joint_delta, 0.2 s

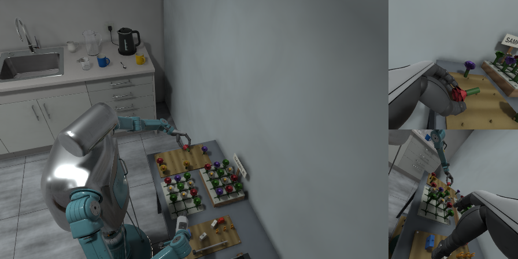R joints 28 49 -29 105 94 -66 -53, 413 -186 193, 5 25 -97, 19 95 26, 96, tips 15 -12 123, 21 106 124, 4 106 125. L joints 26 41 -11 26 127 -54 -42, 486 474 38, 32 -76 -57, -92 -39 0, 36, tips 15 -20 124, 21 -72 126, 4 -71 125. Torso joints 427. Base. Camera 343 -749 1424, 11 70 -70, 99 -9 6

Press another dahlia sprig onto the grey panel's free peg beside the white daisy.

Rt500500500i500500500 L426537506643500552582485t501496500i500504500m500501500 B500500500
